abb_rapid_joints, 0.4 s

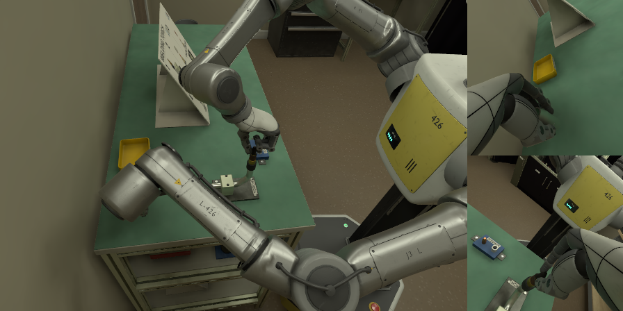R joints 119 28 -123 75 -21 92 32, 521 0 177, 1 -1 -100, -99 -17 -1, 2, tips 16 37 134, 17 64 136, 7 47 80, -11 44 71. L joints 70 32 -42 66 82 -73 -27, 799 104 76, 0 0 -100, -42 91 0, 17, tips 16 -32 134, 27 -65 135, 6 -66 135, -11 -47 60. Torso joints 653. Base. Camera 638 488 688, -9 -67 -74, -100 5 8
T_ROB_R: MoveAbsJ [119.4,27.6,-122.9,75.0,-21.1,92.5,32.4], vmax, fine, tool0;
T_ROB_R: g_MoveTo 2.1;
T_ROB_R: Set_thumb [16.3,36.8,134.2];
T_ROB_R: Set_index [16.9,63.6,135.8];
T_ROB_R: Set_middle [7.0,46.7,80.0];
T_ROB_R: Set_ring [-10.9,43.9,71.5];
T_ROB_L: MoveAbsJ [69.5,31.7,-41.9,65.9,81.8,-72.8,-27.1], vmax, fine, tool0;
T_ROB_L: g_MoveTo 16.6;
T_ROB_L: Set_thumb [15.6,-32.5,134.2];
T_ROB_L: Set_index [26.6,-64.9,135.1];
T_ROB_L: Set_middle [6.4,-65.7,135.3];
T_ROB_L: Set_ring [-10.6,-46.7,60.3];
Set_torso [653.1];
Set_base [0.0,0.0,0.0];

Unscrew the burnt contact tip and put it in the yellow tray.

T_ROB_R: MoveAbsJ [119.1,27.3,-122.1,74.4,-22.6,93.7,29.9], vmax, fine, tool0;
T_ROB_R: g_MoveTo 0.0;
T_ROB_R: Set_thumb [17.2,46.8,131.6];
T_ROB_R: Set_index [19.1,53.7,132.1];
T_ROB_R: Set_middle [7.0,46.7,75.9];
T_ROB_R: Set_ring [-10.9,43.9,68.5];
T_ROB_L: MoveAbsJ [69.6,31.7,-41.9,65.8,81.9,-72.8,-27.1], vmax, fine, tool0;
T_ROB_L: g_MoveTo 1.7;
T_ROB_L: Set_thumb [11.6,-48.5,129.2];
T_ROB_L: Set_index [24.4,-55.5,131.7];
T_ROB_L: Set_middle [7.1,-59.7,132.8];
T_ROB_L: Set_ring [-10.6,-46.2,60.2];
